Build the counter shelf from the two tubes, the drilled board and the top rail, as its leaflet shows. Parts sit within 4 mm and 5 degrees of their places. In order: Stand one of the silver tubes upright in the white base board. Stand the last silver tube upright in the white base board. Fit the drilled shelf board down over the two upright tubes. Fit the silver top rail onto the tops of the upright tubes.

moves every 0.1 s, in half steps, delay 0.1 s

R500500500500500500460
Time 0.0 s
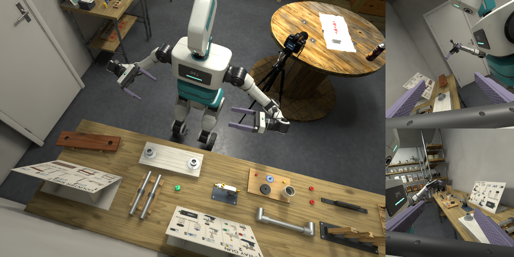C560 R449716435583507444445530422128e410763524 L560718396403507525526532591128e639754441

R501504492501502503460
R503510480503504503460
R506518460506508506500
R507526439511514512460
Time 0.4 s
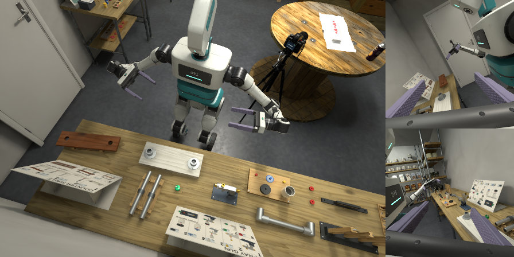C560 R449718432581510443443531424098e409763524 L560717396403507525526532591128e639754441

R507536420516518516466
R506542405517522519500
R502546397516526520500
R496546395516528520500e461448446
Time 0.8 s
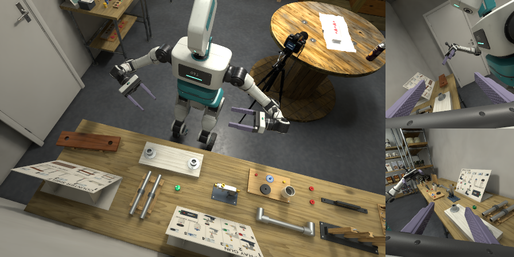C560 R451728410568529433427530439058e398750517 L560718396403507525526532591128e639754441

R493546394514528520500e477470426
R490546395513528517500e492488413
R487546396513530517500e506500405
R486546395513530517500
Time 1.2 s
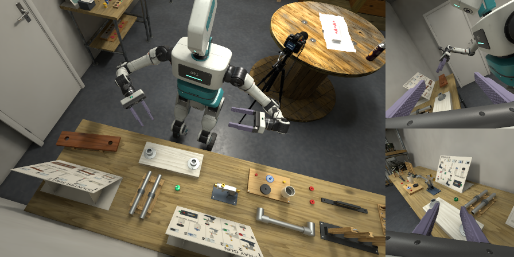C560 R449737390551544426414526455055e396746504 L560718396403507525526532591128e639754441

R486546395513530517500
R485548397514530515500
R484548399512530515500
R485550402512530515500
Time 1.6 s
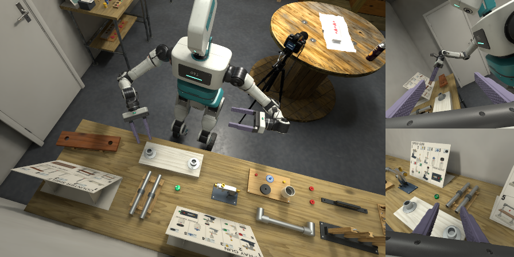C560 R446747367529557423404518477055e401747481 L560718396403507525526532591128e639754441

R487554404510530514500
R489558405510532514500
R494562409511532512500
R498566415509532510500
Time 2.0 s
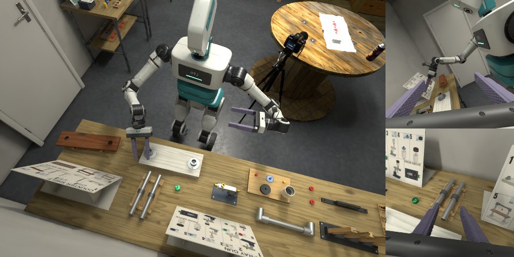C560 R443760345505565425400509501055e412746462 L560717396403507525526532591128e639754441

R502570422507532509500
R507574431507530509500e569478437
R510570442504526506500e554466447
R506560458503520503500e544466460
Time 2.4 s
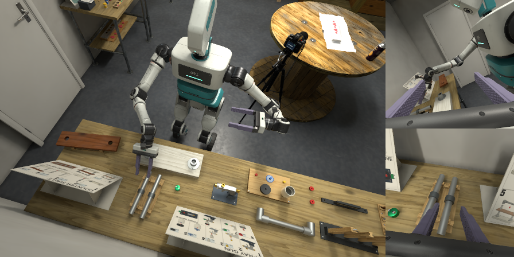C560 R444776329484570431403502524055e427744446 L560718396403507525526532591128e639754441

R504544472501514503500e535476472
R500528483e521486482
R501516492500502500500
hold
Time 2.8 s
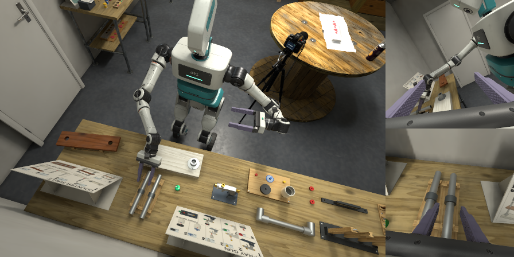C560 R444785323477571433405500532055e435738439 L560717396403507525526532591128e639754441

hold
hold
R500502500
R499508497
R498516495e503494497
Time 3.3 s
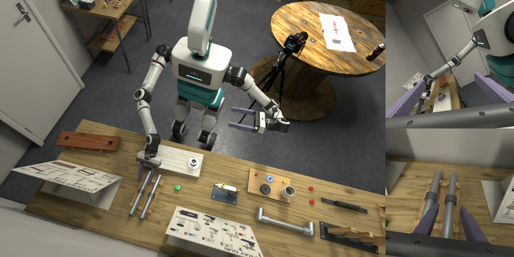C560 R444785323477571433405500532055e435738439 L560718396403507525526532591128e639754441

R496526492e506492494
R494532487e515498493
R494536487
R496534488
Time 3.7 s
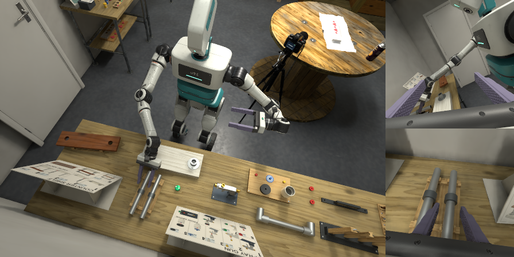C560 R443790321477571433405500532055e438737438 L560718396403507525526532591128e639754441

R497526490
R498516495
hold
R500502500
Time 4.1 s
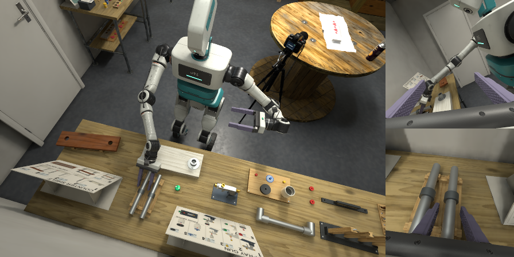C560 R442796319477571433405500532055e442738437 L560718396403507525526532591128e639754441

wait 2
R500500500500500500460
R500500500500500500460
R500500500500500500460
R500500500500500500460
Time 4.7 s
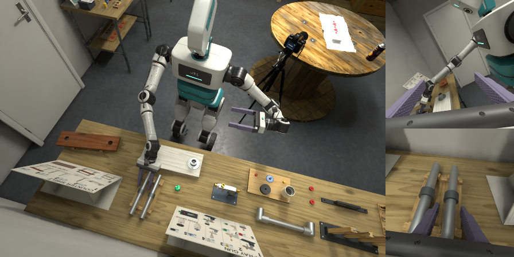C560 R442796319477571433405500532048e442738437 L560718396403507525526532591128e639754441

R500500500500500500473
hold
R500498500
R500490500
R500482500
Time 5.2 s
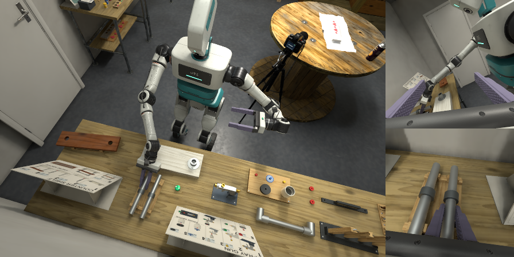C560 R442796319477571433405500532026e442738437 L560718396403507525526532591128e639754441

R501466503501502498500
R506458508502506494500
R509452516503510491500
R512454525505514485500
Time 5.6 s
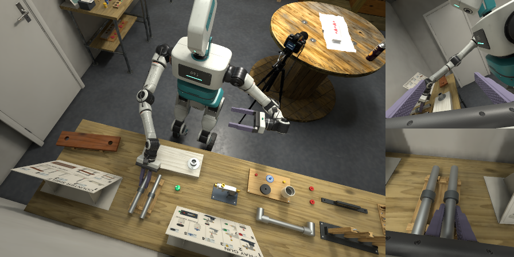C560 R443791320478573435406502534026e440736437 L560718396403507525526532591128e639754441

R519462532507520481500e480480504
R521466537508524477500e485484501
R527466539509524474500e489488500
R527462537509524474500
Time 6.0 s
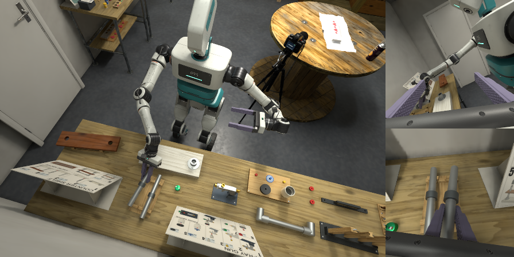C560 R447783327480580443413512548026e437732437 L560718396403507525526532591128e639754441

R532456535509522474500
R538454532510522472500
R541448529508522471500
R544444526508522471500
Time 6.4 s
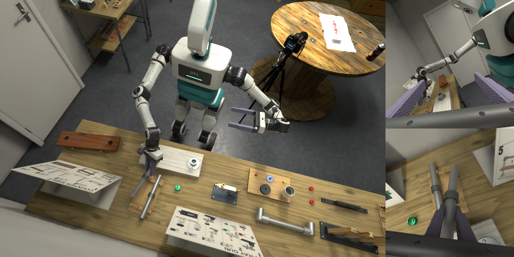C560 R455773336490588454430526566026e436728436 L560718396403507525526532591128e639754441

R548440525508522471500
R552438522508520471500
R555438519510520472500
R555438517510520472500
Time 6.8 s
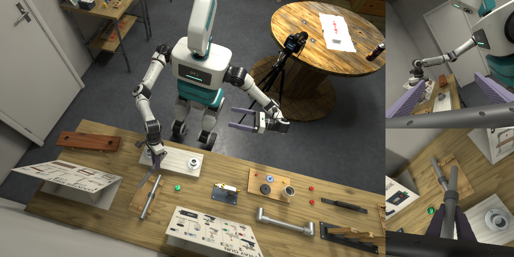C560 R466760341504592462449535579026e439722434 L560718396403507525526532591128e639754441

R560438517509518469500
R561440515511516470500
R559446514512518470500
R561450513511518470500
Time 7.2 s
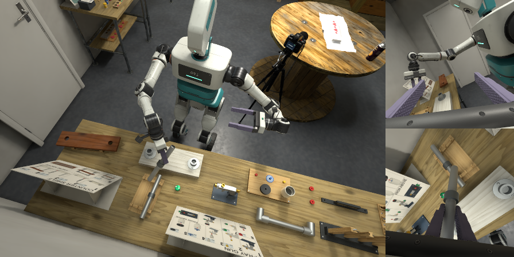C560 R477749344519593468467537587026e443717432 L560718396403507525526532591128e639754441

R561454513512516472500
R559460514514516471500
R561466513514516471500
R559472514514516471500
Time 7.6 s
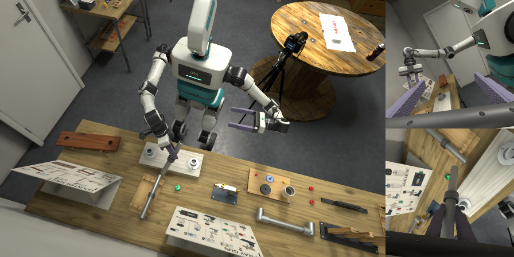C560 R493738348539588475490531594026e450712430 L560718396403507525526532591128e639754441

R559478514516518472500
R556484515516518472500
R556488515516516472500
R554492515517516474500
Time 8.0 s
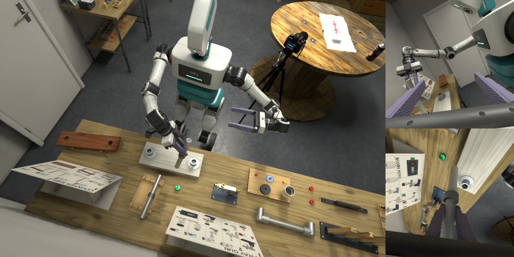C560 R504734351553582479507521598026e452714430 L560718396403507525526532591128e639754441

R550500513517514476500e516534501
R542506513514512479500
R530516511512510485500
R521518507508508488500
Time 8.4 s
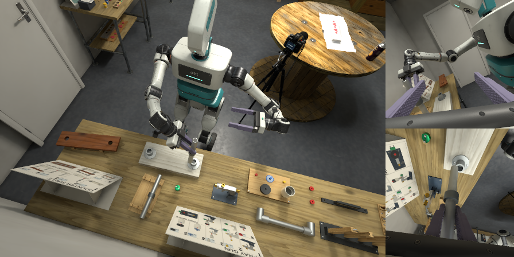C560 R515735353565574482521506598026e455721430 L560718396403507525526532591128e639754441

R511518504
R502514501
R498508499
hold
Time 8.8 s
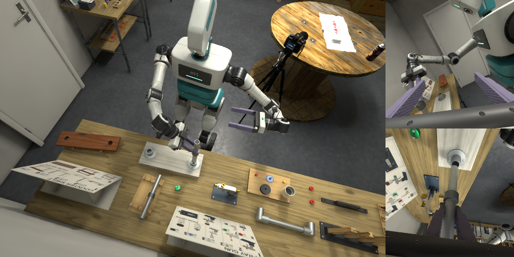C560 R518739354568571482524501597026e455726431 L560718396403507525526532591128e639754441

R499498502
hold
hold
R500496500501500498500
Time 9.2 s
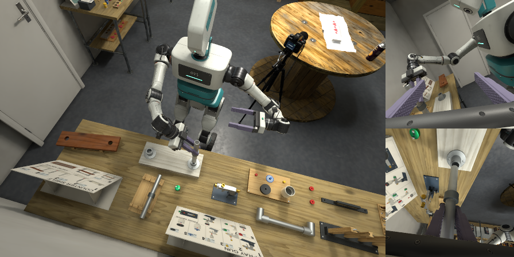C560 R518740354568571482524501597026e455727431 L560718396403507525526532591128e639754441

R500498500
R499500502
R499504502
R497506501
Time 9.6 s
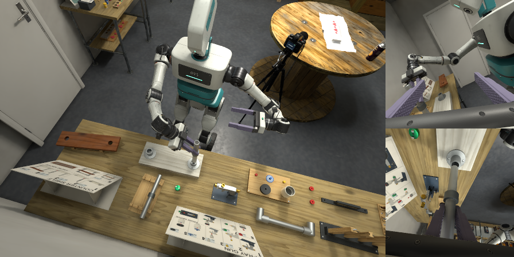C560 R518740354569570483524500597026e455727431 L560718396403507525526532591128e639754441

R499508502502500501500
R499508502
R499508502
R499510502
